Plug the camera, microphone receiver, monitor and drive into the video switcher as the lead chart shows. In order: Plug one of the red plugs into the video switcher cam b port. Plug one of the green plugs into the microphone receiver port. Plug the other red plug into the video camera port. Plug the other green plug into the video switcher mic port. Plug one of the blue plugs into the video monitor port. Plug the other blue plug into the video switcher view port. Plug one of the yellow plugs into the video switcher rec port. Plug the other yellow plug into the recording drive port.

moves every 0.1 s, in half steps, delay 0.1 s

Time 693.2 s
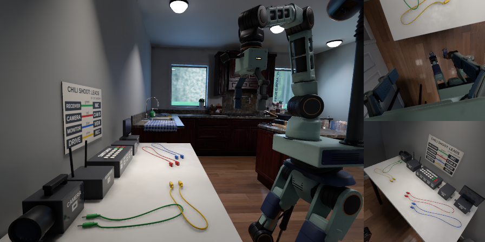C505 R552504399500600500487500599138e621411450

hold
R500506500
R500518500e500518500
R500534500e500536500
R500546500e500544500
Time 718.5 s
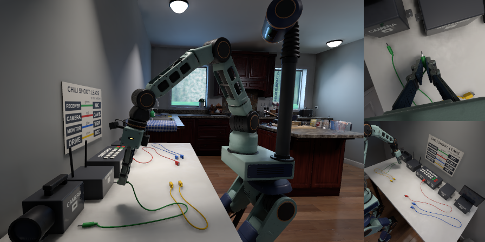C505 R449566404476597499493500600011e532448435

R481528593
R474526578
R467522558
R463516529
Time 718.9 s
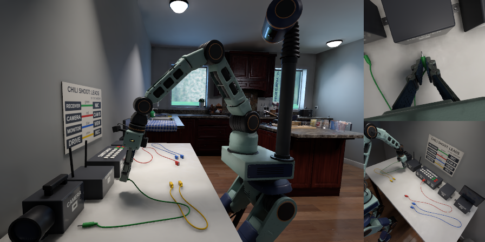C505 R444572423476597499493500600010e527448443

R467510509
R479504501
R493500498
hold
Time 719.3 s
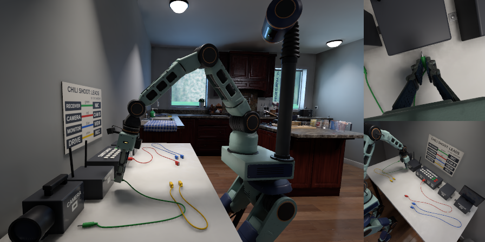C505 R438573425477597499493499600010e522451444

hold
hold
R496500499
R491500499499500503500
R489500499
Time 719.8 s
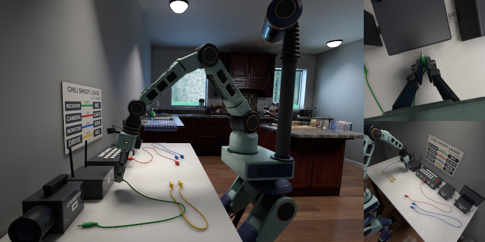C505 R438573425476597499493499600010e522451444

R489500499
R489500499
R487500500
R483500499
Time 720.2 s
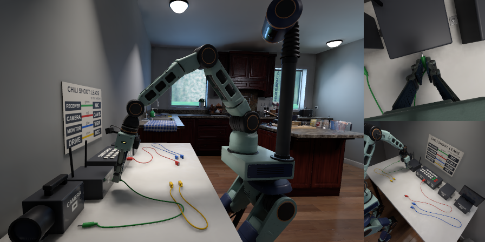C505 R437573425475597498493500600010e521452444

R478500499
R474502498
R480502498
R478502499
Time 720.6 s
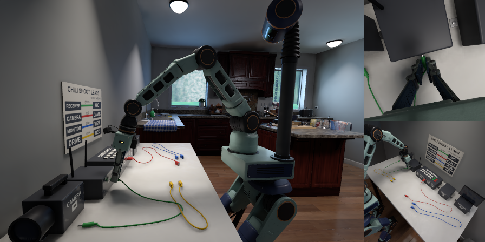C505 R435573425476597499493500600011e520453444

R474502498
R472502497
R468502498
R498504501500500500500
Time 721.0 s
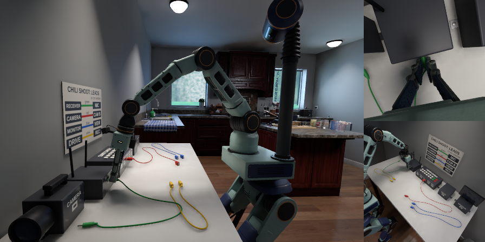C505 R433573425477597499493500600011e518454444

R500502500499500504500
hold
hold
hold
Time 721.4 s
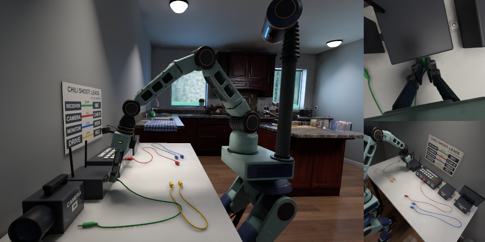C505 R433573425476597499493500600011e519453444

hold
R503502501499500503500
R506502500
R508500499
hold
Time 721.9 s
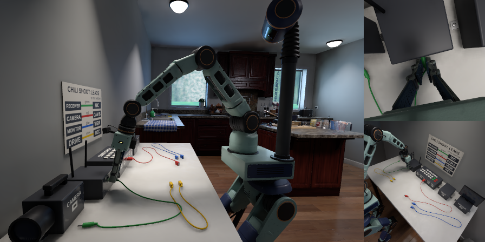C505 R433573425475597498493500600011e519453444

hold
R504500501
R502500499
R497500499
R493500498
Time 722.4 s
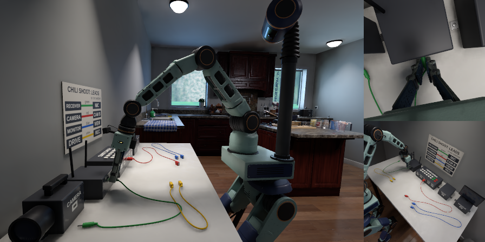C505 R433573425475597498493500600011e519453444

R487500500
R483502499
R478502499
R474502498
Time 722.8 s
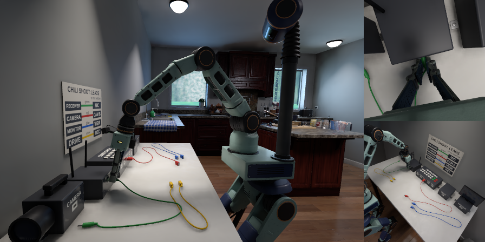C505 R433573425477597498493500600010e518454444

R470502498
R465502497
R496504499500500500500
hold
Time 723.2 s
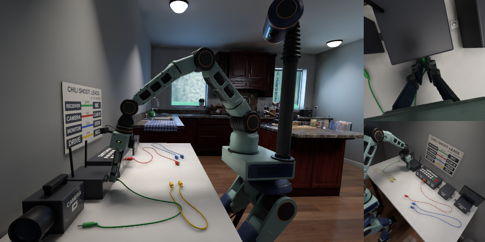C505 R433573425479598499493500600011e517455444

hold
hold
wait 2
R500504500
R504504501
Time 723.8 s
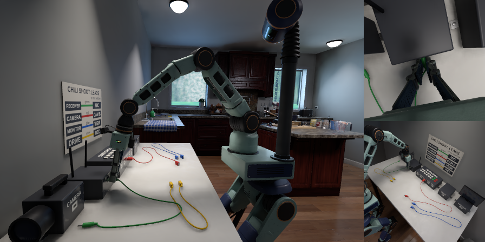C505 R433573425479598499493500600010e518454444

hold
hold
R502504499501500497519
R500504500
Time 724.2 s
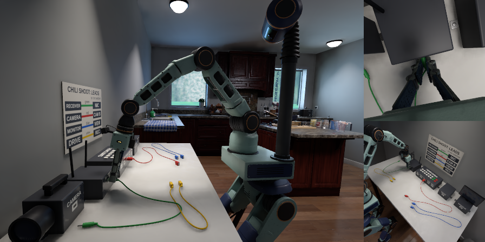C505 R433573425477597498493500600010e518454444

hold
hold
hold
hold
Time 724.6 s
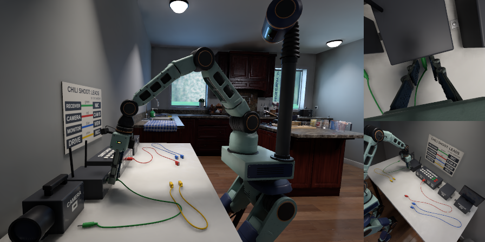C505 R433574425479598499493500600030e518454444

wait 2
R509480501
R520458504498498501492
R538444519498484501500
R551448540500470500500
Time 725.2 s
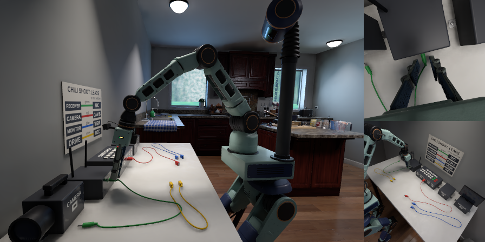C505 R435569425478598498492500600030e521451445

R556466559500454500500
R558484573500440500500
R556494580500436500500
R558496580499434498500
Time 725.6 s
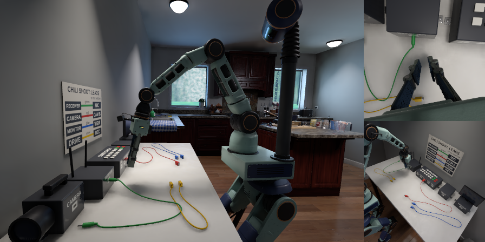C505 R449561439479597490455500589022e531442459

R557498576501436496500
R558500578499436492500
R558504578498434488500
R558506578499434485500
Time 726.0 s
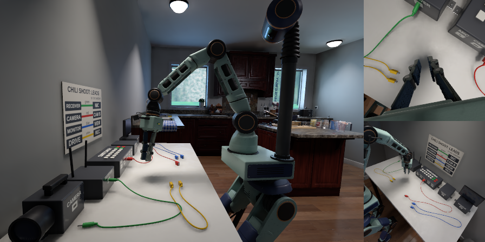C505 R460561453488598482423502564022e537438472

R558508578501436483500
R557512576500438481500
R558516578501438477500
R555516575502440474500
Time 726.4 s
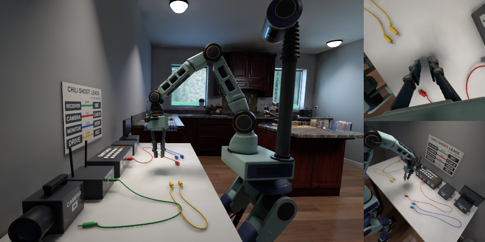C505 R472562470508598480403512520022e536440481

R555518575503440472500
R554520573505442471500
R551520571506444473500
R548518568504446475500
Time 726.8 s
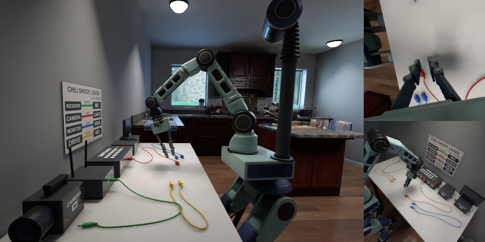C505 R484566486534594490408531478022e529445487

R539514554504458480500
R527510535504472486500
R512504517504484492500
hold
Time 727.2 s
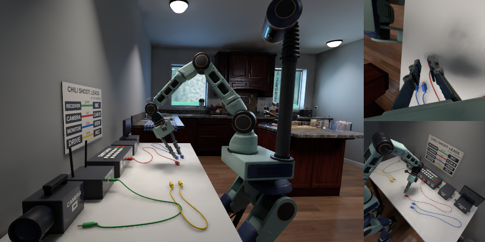C505 R493569498549587505425545451022e524448489

hold
hold
R494514502
R489526504500502500500
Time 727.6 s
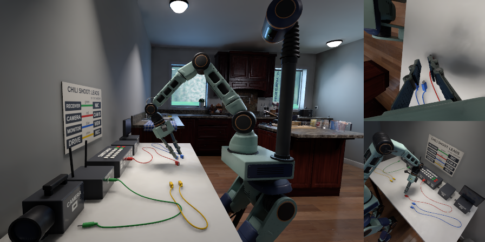C505 R493569498549587507426545450022e524449489

R484538508
R484542508
R489536504
R496526501
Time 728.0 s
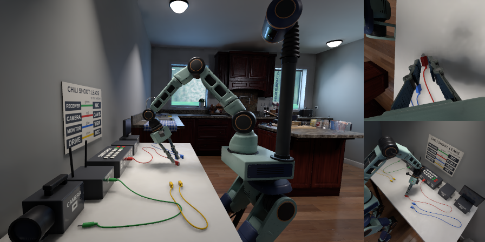C505 R490576500549587506426546451022e518454491

R500514500
hold
hold
R508504504
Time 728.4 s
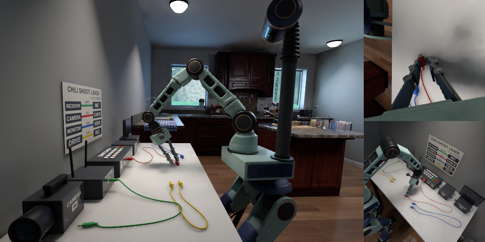C505 R490579500549587507426546451022e516455491

R513502508
R516504511
R514506510
R511508507
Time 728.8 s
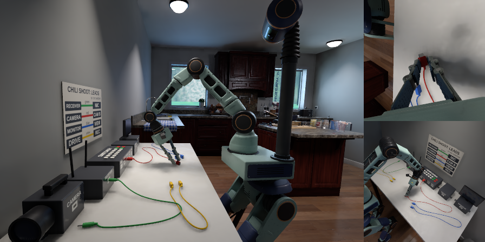C505 R492579502549587507426546451022e518455492

R506510504
R503510503
R501510502497500503500
R504506501490500514500
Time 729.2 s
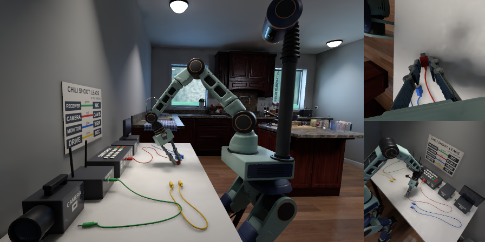C505 R493581503549587507426546451022e518455492

R507502502482500527500
R508502504476500535500
R506502504476500535500
R506502506476500535500
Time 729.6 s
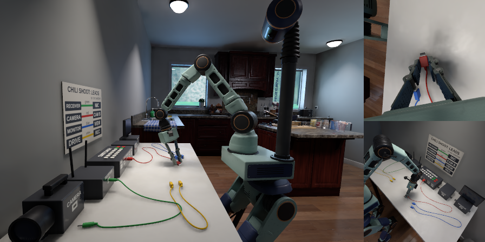C505 R495581503531595494419523446022e528449496

R506504506477500533500
R506506504485500520500
R502508499
hold
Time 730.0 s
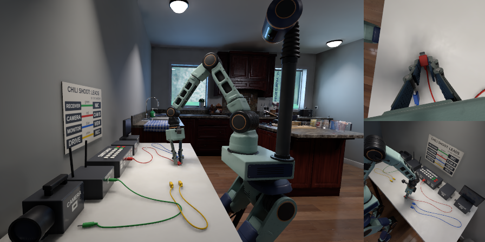C505 R496582504513598482417501444022e539445503

R500504500
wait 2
R500504500500502500490
R500504500500502500490
R500504500500500500490
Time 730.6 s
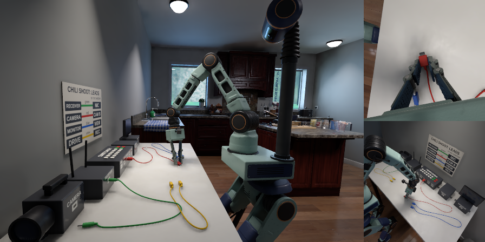C505 R496582504512598482417500445021e539445503

hold
hold
hold
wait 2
R500480500
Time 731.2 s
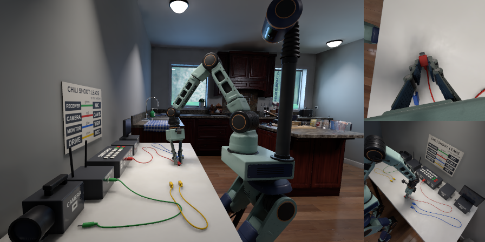C505 R496582504512598482417500445020e540445503

R498456494500502500500
R487440475499514498500
R475440449497530499500
R460458425495544497500
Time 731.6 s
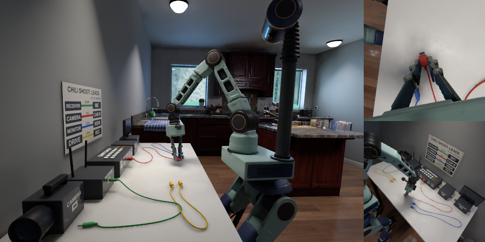C505 R495574502511598481414500449020e544441499

R453480410493552498500
R447490404492556501500
R446492402492558503500
R448492401492558501500
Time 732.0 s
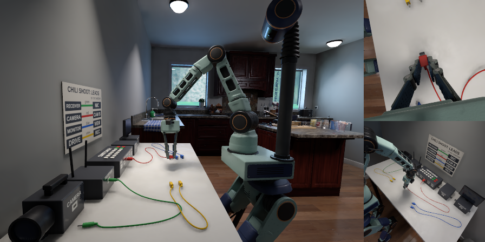C505 R485568484504597475402500483020e544438491

R449492403492556501500
R448492401492558503500
R448494401495558504500
R447496404495558504500
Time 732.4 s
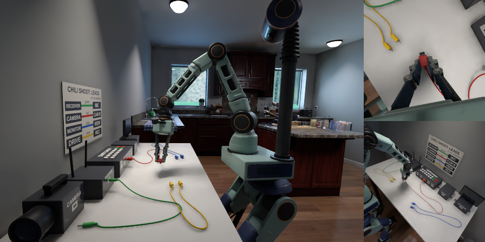C505 R473566462492595471403499526020e542437483

R447498404493558504500
R448498401494558506500
R449500403496556508500
R450502407498554507500
